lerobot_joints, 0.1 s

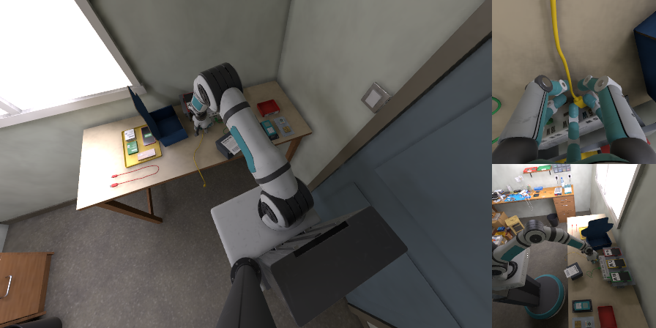R joints -9 56 85 -14 19 24, 746 89 876, 36 -2 -93, 93 -5 36, 33, tips 0 -23 147, 22 -7 147, 14 19 147, -16 21 147, -21 -7 146. Torso joints 766. Base. Camera 1 159 1692, 41 -21 -89, -44 -90 0
{"j1.pos": -9.0, "j2.pos": 55.8, "j3.pos": 84.7, "j4.pos": -13.7, "j5.pos": 19.5, "j6.pos": 24.3, "grip.pos": 21, "thumb_x.pos": 0.0, "thumb_y.pos": -22.8, "thumb_z.pos": 146.5, "index_x.pos": 22.1, "index_y.pos": -7.4, "index_z.pos": 146.6, "middle_x.pos": 14.3, "middle_y.pos": 18.9, "middle_z.pos": 146.7, "ring_x.pos": -16.5, "ring_y.pos": 21.3, "ring_z.pos": 147.1, "little_x.pos": -20.9, "little_y.pos": -6.7, "little_z.pos": 146.3, "t1.pos": 765.5, "forward.pos": 0.0, "left.pos": 0.0, "turn_left.pos": 0.0}

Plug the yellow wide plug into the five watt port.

{"j1.pos": -9.1, "j2.pos": 55.3, "j3.pos": 86.6, "j4.pos": -19.7, "j5.pos": 15.1, "j6.pos": 30.3, "grip.pos": 16, "thumb_x.pos": 0.0, "thumb_y.pos": -21.8, "thumb_z.pos": 145.5, "index_x.pos": 20.1, "index_y.pos": -6.4, "index_z.pos": 145.6, "middle_x.pos": 12.3, "middle_y.pos": 16.9, "middle_z.pos": 145.8, "ring_x.pos": -12.5, "ring_y.pos": 17.3, "ring_z.pos": 145.1, "little_x.pos": -18.9, "little_y.pos": -5.7, "little_z.pos": 145.3, "t1.pos": 765.5, "forward.pos": 0.0, "left.pos": 0.0, "turn_left.pos": 0.0}
